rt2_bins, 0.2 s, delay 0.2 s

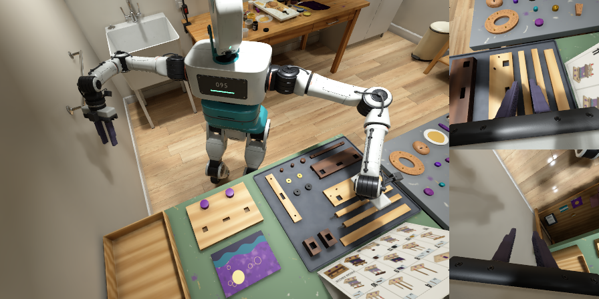R 396 -471 201, 34 0 -94, 0 100 0, 40. L 310 653 68, -37 44 -82, 77 64 -1, 28. Base. Camera 794 247 906, -54 -23 -81, -28 96 -8

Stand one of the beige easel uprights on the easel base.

0 128 128 128 128 128 128 175 128 129 117 130 127 128 200 128 128 128
